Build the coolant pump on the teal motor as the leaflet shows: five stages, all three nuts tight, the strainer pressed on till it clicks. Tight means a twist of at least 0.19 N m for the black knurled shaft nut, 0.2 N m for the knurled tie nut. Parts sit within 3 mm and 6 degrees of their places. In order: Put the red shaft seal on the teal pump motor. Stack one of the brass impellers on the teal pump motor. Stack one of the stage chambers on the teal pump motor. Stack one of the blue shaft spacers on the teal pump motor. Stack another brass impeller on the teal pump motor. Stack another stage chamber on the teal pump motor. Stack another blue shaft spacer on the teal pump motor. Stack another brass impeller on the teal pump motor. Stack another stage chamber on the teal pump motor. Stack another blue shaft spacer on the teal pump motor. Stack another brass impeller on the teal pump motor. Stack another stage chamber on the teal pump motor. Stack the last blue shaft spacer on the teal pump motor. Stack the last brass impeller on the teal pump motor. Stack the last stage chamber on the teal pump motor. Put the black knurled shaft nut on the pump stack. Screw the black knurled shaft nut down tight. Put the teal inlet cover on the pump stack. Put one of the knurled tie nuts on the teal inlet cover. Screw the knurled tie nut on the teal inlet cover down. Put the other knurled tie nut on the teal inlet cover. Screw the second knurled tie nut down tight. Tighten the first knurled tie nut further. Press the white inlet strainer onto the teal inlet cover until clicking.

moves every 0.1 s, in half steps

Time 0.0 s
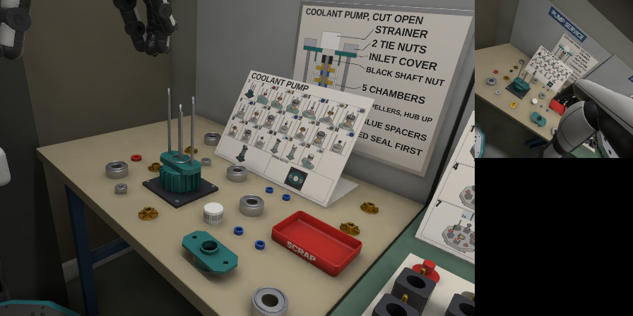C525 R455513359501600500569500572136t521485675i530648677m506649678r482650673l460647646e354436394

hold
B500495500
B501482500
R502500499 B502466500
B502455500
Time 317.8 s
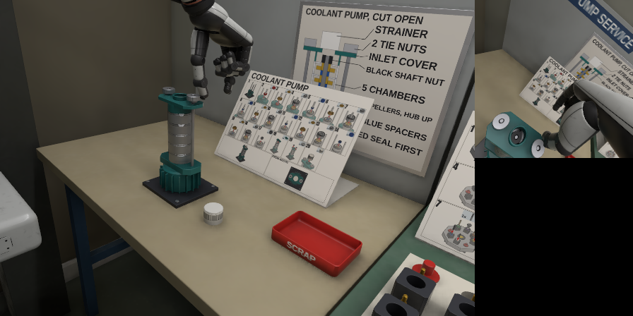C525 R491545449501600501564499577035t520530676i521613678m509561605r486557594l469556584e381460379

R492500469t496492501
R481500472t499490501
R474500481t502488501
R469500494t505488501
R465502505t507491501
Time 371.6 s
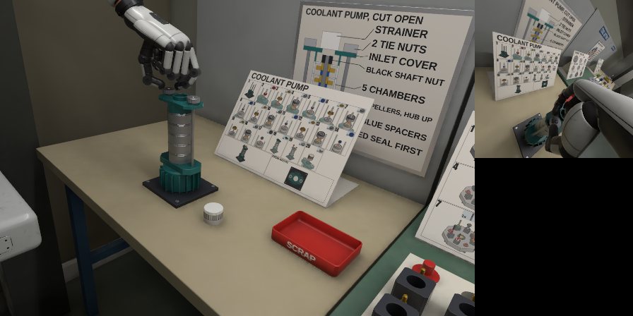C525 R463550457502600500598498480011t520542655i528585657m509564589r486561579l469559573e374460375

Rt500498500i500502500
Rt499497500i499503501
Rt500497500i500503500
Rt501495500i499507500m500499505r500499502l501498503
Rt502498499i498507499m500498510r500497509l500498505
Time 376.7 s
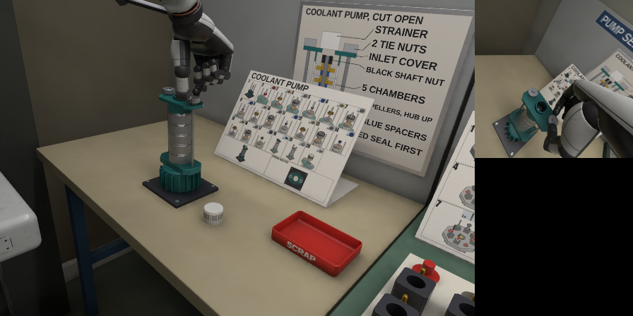C525 R480550439501600500537499593010t523542655i525586657m509562599r486557588l470556580e377460377

R501502498500538500500m500500496r500500496
R501502498501550498500m500500496r500501496l500501497
R499504498501554498500m500500496r499501496l500501497
R499504498501550498500m500500496r499501496l500501497
R499504498501548498500t509520492m500501496l500501497
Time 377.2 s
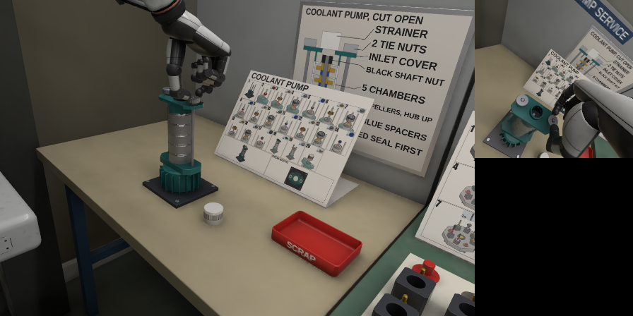C525 R480550439501600500573499568009t518543655i527586657m509562592r486558582l469558574e368460373

R496504499501544498500t510520491r500502498
R496506499500542500500m500502498r500502498l500501498
R496506499500542500500
R497506497500542500500r499502499
R497506497498544499500t512521491
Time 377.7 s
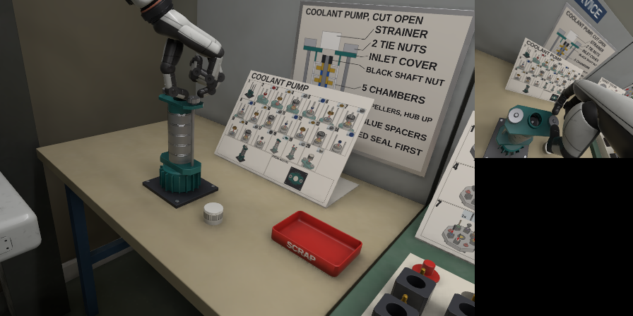C525 R480550439501600501593498536011t517543655i527586657m509564589r486560580l469559572e365460370

R497506495498548499500
R500506494500554500500
R500506492500558500500t513521490i501482490
R499508489498560501500
R499508487498554501500
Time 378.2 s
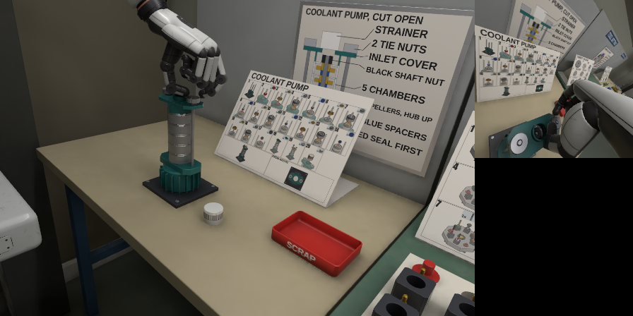C525 R480550441502600501599498488003t529550652i526584656m509564589r485561580l469559572e370460372

R496506482499534502500t502518492i503482491
R491504481499514502500t497506499i503483492
Rt497503501
Rt499504500i502483492
Rt499505498i503482491
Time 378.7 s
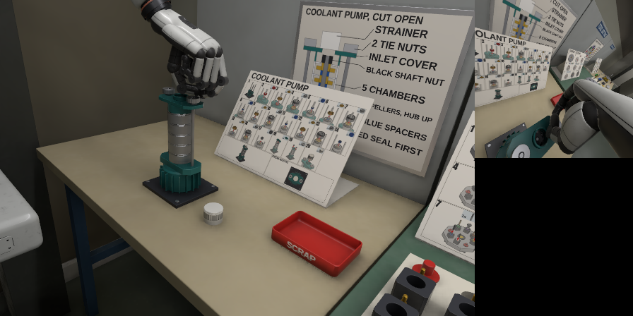C525 R482551441502600500598498479000t527562649i526579656m509564589r485561580l469559572e373460375

Rt500506498i504482491
R486502484500506500500t499501500i501488494m500499503r500499502l501499502
R488502484499512502500t498489504i499499496m500498510r500498506l502496504
R485500479t498481506i499511499m500498513r500497511l501497510
R486500482500502500500t499482505i498512500m500500509r500498507l500498506
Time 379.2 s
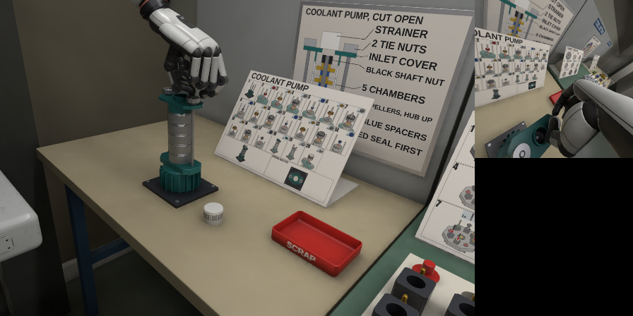C525 R480550440501600500597499474002t526551653i526587656m509562601r486558589l470556580e373460375

R493500486500484500500t499485505i497510501m500500507r500500503l500500503
R499504496500464500500t499489503i499504500r500500503l501500503
R501504498499450502500t498491503i499500500
R499506498499444502500t498492502r500500503
R497506497500444500500r500499502l500500501
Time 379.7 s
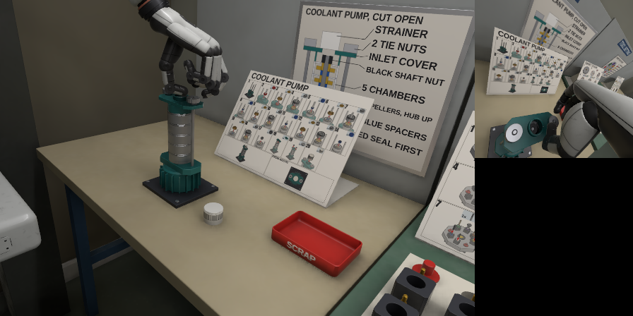C525 R480550439500600500599500514014t526542654i524592657m509562606r486558593l470556584e368460371

R497504495501448498500t497493503i500499500l500500501
R499500496502454499500t499500501
R501496498502458499500t500504499
R502498499502458499500t501505499
R502498499500460500500
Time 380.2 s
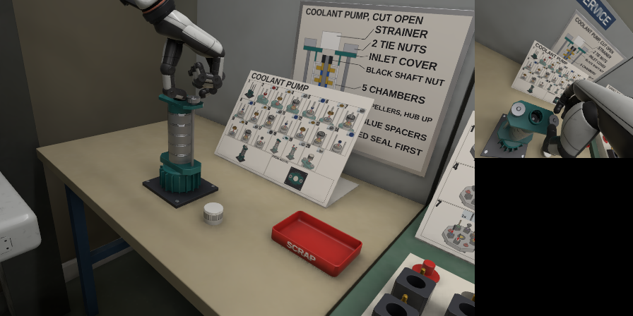C525 R480550439502600500584499554015t524541655i524592657m509562606r486557594l469555585e365460371

R501498498500460500500
R501498498502458501500
R501498498502456501500
R502500501501452502500
R499500502501448502500
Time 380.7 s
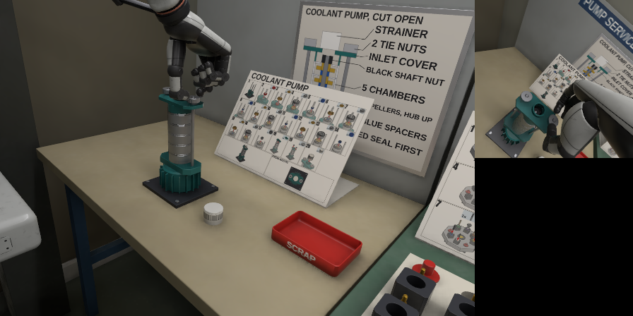C525 R480550439502600499555500584014t524541655i524592657m509562606r486557594l469555585e370460375

R500500500501442502500
R501498498499436502500
R502498499501450502500
R500500500501478502500
hold
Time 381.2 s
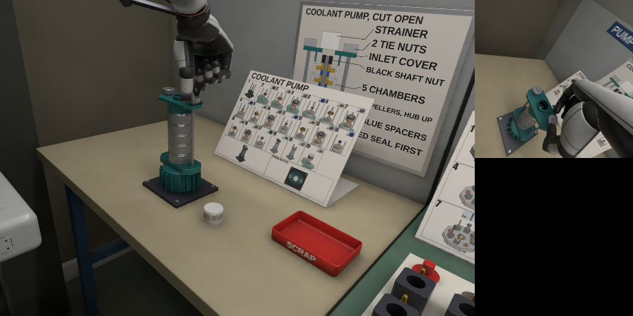C525 R480550439502600500518500598014t524541655i524592657m509562606r486557594l469555585e382460378

hold
Rt500498500i500499500
Ri501495500
hold
Ri501495500
Ri500495500
Ri500495500
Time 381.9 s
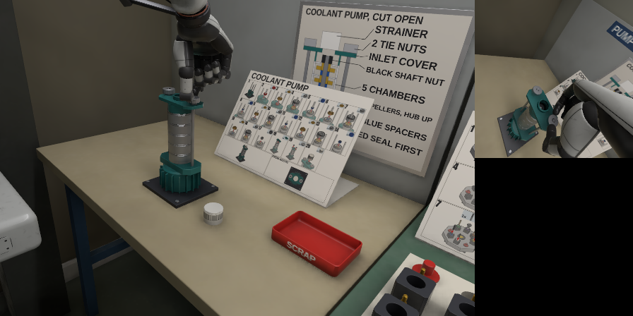C525 R480550440501600500519500598013t524539655i525586657m509562606r486557594l469555585e382460378

Rt500504499i500498499m500500499
Rt501506498i501497497m500500497r500501498l501500498
Rt501506498i501495497m500500496r500501497l501500497
Rr500501496
Rt500506498m500500497l500501498
R500500500500506500500i501494498r500500497l500501498
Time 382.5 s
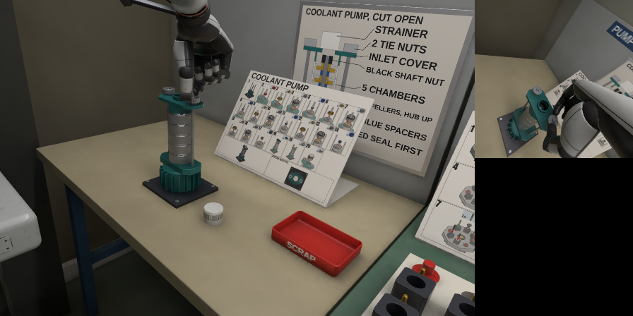C525 R480550439501600500518500598011t524542655i525586657m509562601r486558590l470556581e382460378

R500502500500516500500t501507498i501493498m500500497
R501504498501528498500
R501504498501540498500t502509497i501492497r500501498l501500499
R499504498502546501500
R499504498502548501500t503510497i501491496m500501498r500501498l500500498
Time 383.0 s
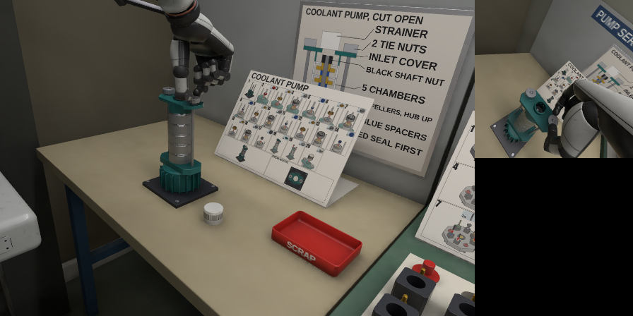C525 R480550439501600500545499589010t522542655i525585657m509562598r486558587l470557579e375460376

R499504498501548498500
R496506499499546498500t505511496i502490495r500501498l500501499
R496506499501544498500
R496506499500542500500t506512496i501489496m500500498l501501499
R496506499500540500500t506513495i501489495r500500499
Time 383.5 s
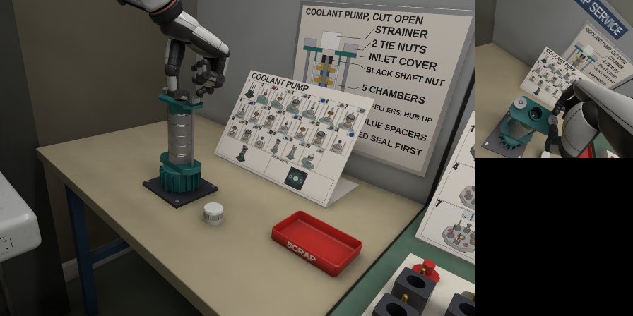C525 R480550439501600501578499563011t520542655i526585657m509563596r486559585l469558577e367460373

R496508499498538499500
R496506501498528499500t507514495i502487494m500500499r499500498l500500499
R496506501500514500500
Rt509515495m500500498r500501498l500500499
Rt509516494i502486493l501500499
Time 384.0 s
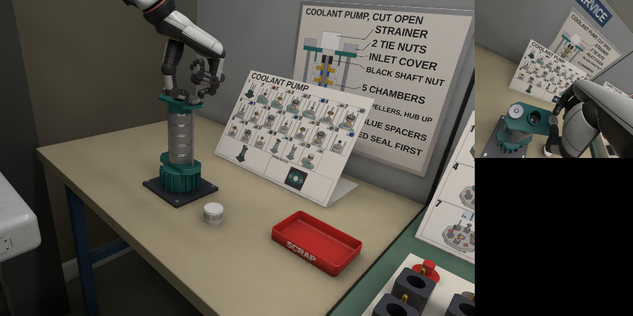C525 R480550439501600501588499547011t519542654i525585657m509563593r486560583l469558576e365460371

Rl500500499
Rt504507497i501493497
Rt500499500i500499500m500500501r500499501l500500501
Ri500501500
Rt500498500i500502500
Rt500497500i500503500
Rt500496500i499504500
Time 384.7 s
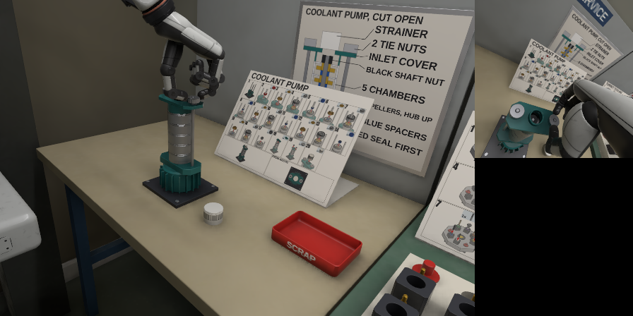C525 R480551439501600500589499546014t519540654i525588657m509563593r486559584l469558576e365460371

Rt502494501i499510500m500499505r500499503l501499503
Rt504497501m500499508l501498504
Ri500505500m499500508r500499503l501498504
Rt503501500m499500506r500500503l501498504
R501488498i500499500m500500504r500500503l500500502
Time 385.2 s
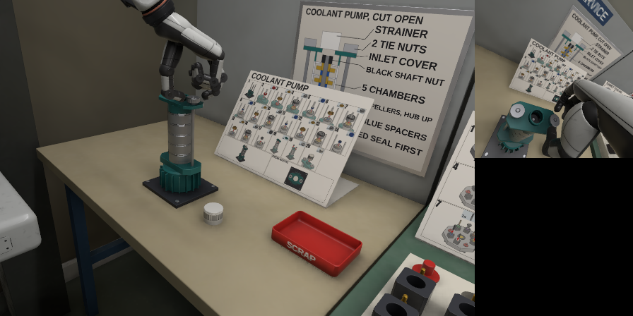C525 R480551439501600500589499546022t523536655i524597657m509562603r486558588l470555581e365460371

R500472500r500500503l500500503
R500460500r499500503
R500460500r499500503l501500502
R499470498r500500503
hold
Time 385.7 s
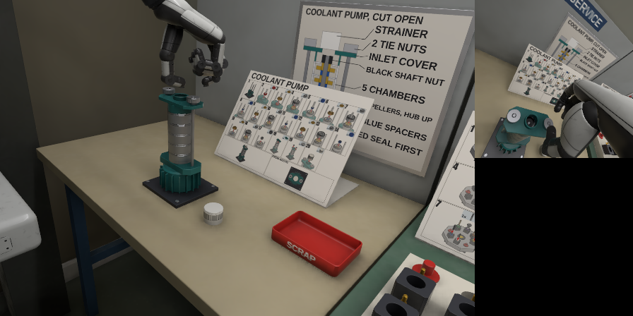C525 R480543439501600500589499546021t524537655i524596657m509562605r486558593l470555584e363460370

hold
R500500500
hold
Rt500499502i499502503m500500502
Rt500490512i500514515m499502519
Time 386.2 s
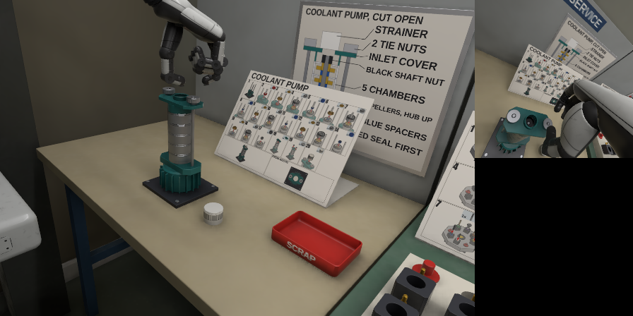C525 R480543439501600500589499546023t524535657i523599660m509561607r486558594l470555584e363460370

Rt500475521i503533521m498521550
Rt499459517i509543514m499564565
Rt499462507i508529505m501580547
Rt498477500i506511500m502560517
Rt499491498i503506499m501527501
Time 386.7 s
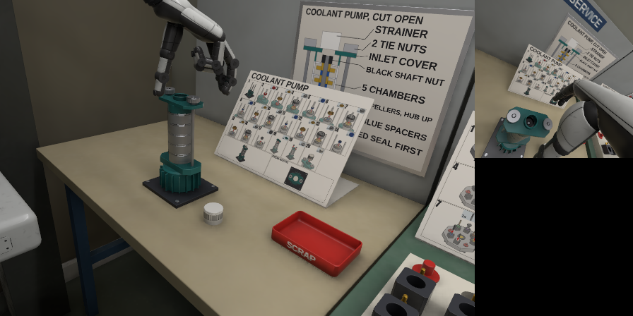C525 R480543439501600500589499546136t522487676i533645678m509644679r486558594l470555584e363460370

Rt499496499
hold
Rm500501500
R501496498t500509502i500496501m500496500
R503484495t500515502i500490501m500491500
R506482487500498500500t500515501i500490500m500489500
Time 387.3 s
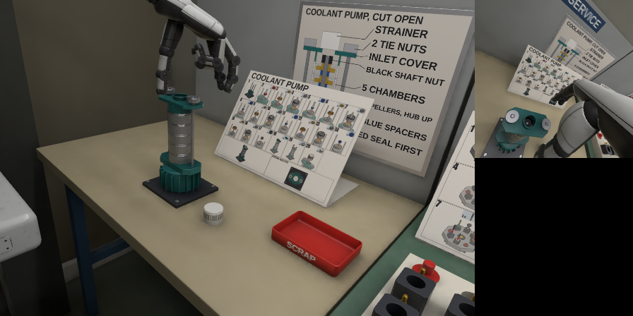C525 R480541438501600500589499546122t522497677i534638680m509642678r486558594l470555584e363460370

R514500471501492498500t500510500i500494499m500488500
R523526454500486500500t500509499i500493499m500488500
R530548440500484500500t500510500i500490500m500488500
R535560431500482500500t500511500i500490500m500488500
R536564429500480500500t500511500i500489500m500488500
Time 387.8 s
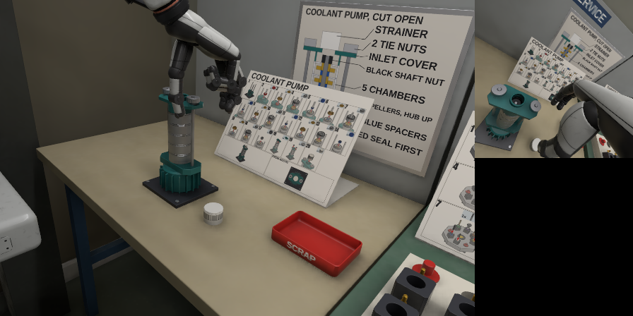C525 R488551424501600501581499559089t522513677i534624678m509622678r486558594l470555584e366460374

R532568434498478499500t500509500i500490500m500488500
R525578445498474499500t500509500i500489500m500488500
R520588458499472498500t500508500i500489500m500495500
R514592471499470498500t500502500i500495500m500495500
R507592481498474499500t500502500i500496500
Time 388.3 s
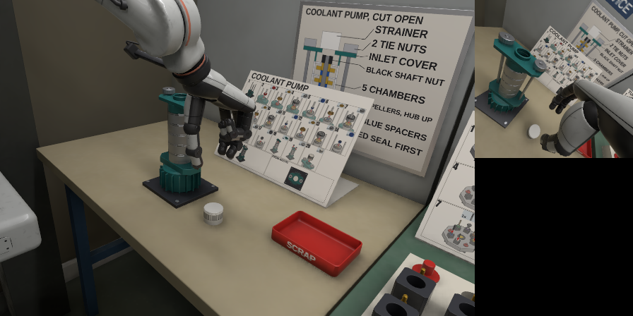C525 R494574412501600500563499578064t522524677i534609678m509608678r486558594l470555584e384460377

R505588489500486500500t500502499m500497499r500500499
R502584494t499500500m501500500r500499500
R499578498t500501500
R498572499
R498554499t500501500
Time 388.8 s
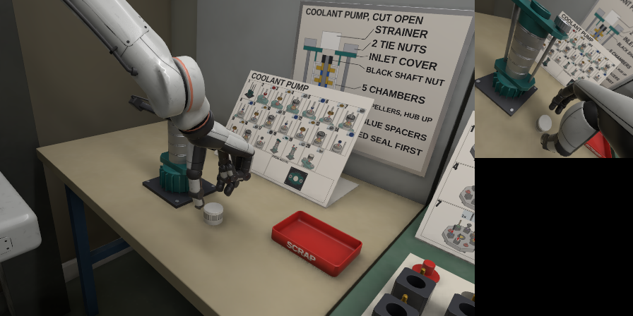C525 R495596411501600500560499580060t521525677i534607678m509607678r486557594l470555584e400463377

R498534501
R498514501
hold
hold
hold
hold
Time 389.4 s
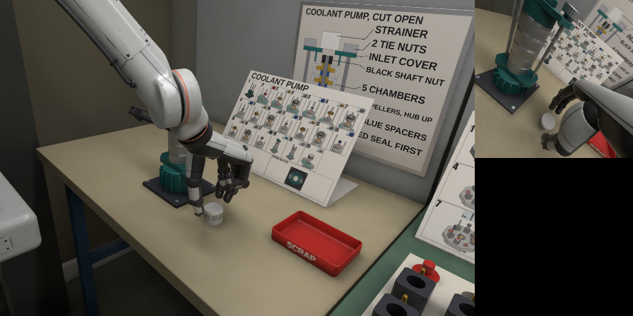C525 R495599411501600500560499580060t521526677i534607678m509607678r486557594l470555584e403464377

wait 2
R501504504
R502512507
R504520509
R504524507
R501522502
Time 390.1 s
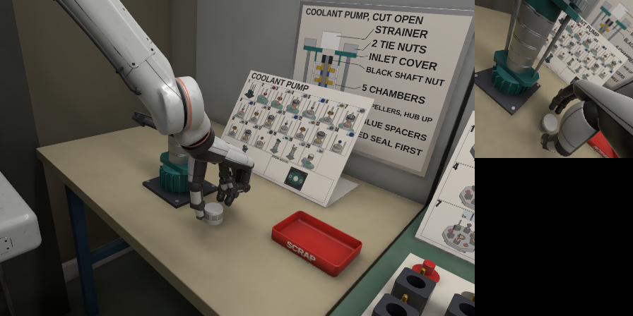C525 R496603413501600500560499580060t521526677i534607678m509607678r486557594l470555584e407466378

R498516499
R498508499
hold
hold
hold
Rt500505500i500494500m499495500
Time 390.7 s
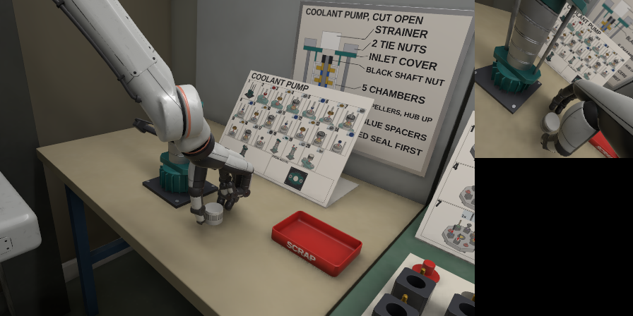C525 R496605413501600500560499580060t521526677i534607678m509607678r486557594l470555584e409466378

hold
Rt500505500i500494500m500495500
Rt500504500i500493500m500495500
Rt500504500i500494500m500495500
Rt500504500i500493500m500495500
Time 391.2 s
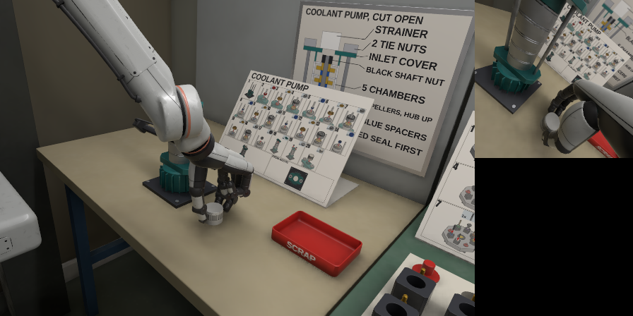C525 R496605413501600500560499580044t522533677i534596678m509599678r486557594l470555584e409466378

Rt500504500i500493500m500495500
Rt500505500i500497500m500495500
Rt500500499i500499499m500495500
Rt500502500i500496499m500499500
Rt501514497i499490498m500495498r500501498l500500499
